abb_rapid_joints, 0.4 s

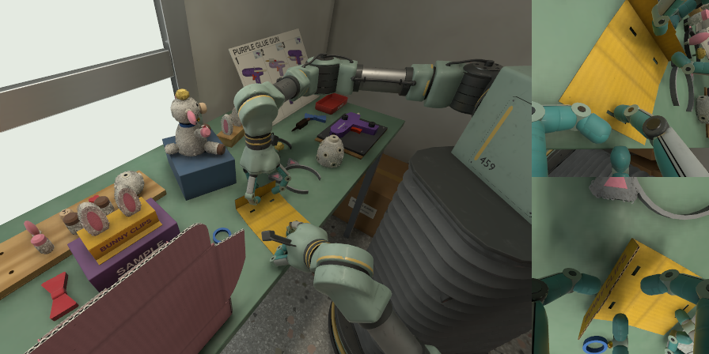R joints 86 31 -85 82 -122 109 75, 557 -159 32, -6 11 -99, -49 86 12, 47, tips 0 -31 133, 27 16 133, -28 16 132. L joints 43 19 -39 103 -137 90 -53, 504 -38 12, 13 -76 -63, 10 -63 77, 10, tips 0 0 147, 17 -10 108, -17 -10 108. Torso joints 255. Base. Camera 617 318 516, -11 -74 -66, -99 12 2
T_ROB_R: MoveAbsJ [86.1,31.0,-85.1,81.5,-122.3,109.1,75.5], vmax, fine, tool0;
T_ROB_R: g_MoveTo 46.8;
T_ROB_R: Set_thumb [0.0,-30.9,132.7];
T_ROB_R: Set_index [27.0,16.0,132.5];
T_ROB_R: Set_middle [-27.6,16.1,132.3];
T_ROB_L: MoveAbsJ [42.7,19.3,-39.5,103.2,-136.9,90.2,-53.1], vmax, fine, tool0;
T_ROB_L: g_MoveTo 9.8;
T_ROB_L: Set_thumb [0.0,0.4,146.9];
T_ROB_L: Set_index [16.6,-9.5,108.3];
T_ROB_L: Set_middle [-16.7,-9.6,108.1];
Set_torso [254.7];
Set_base [0.0,0.0,0.0];

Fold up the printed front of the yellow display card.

T_ROB_R: MoveAbsJ [84.4,31.0,-85.3,81.1,-122.9,107.5,75.7], vmax, fine, tool0;
T_ROB_R: g_MoveTo 47.8;
T_ROB_R: Set_thumb [0.0,-31.9,132.8];
T_ROB_R: Set_index [27.1,16.2,132.3];
T_ROB_R: Set_middle [-27.8,16.3,132.4];
T_ROB_L: MoveAbsJ [42.5,19.1,-40.0,102.6,-137.3,90.2,-53.1], vmax, fine, tool0;
T_ROB_L: g_MoveTo 13.4;
T_ROB_L: Set_thumb [0.0,-5.0,144.3];
T_ROB_L: Set_index [16.2,-10.0,108.4];
T_ROB_L: Set_middle [-16.6,-9.5,108.9];
Set_base [0.1,0.0,0.0];
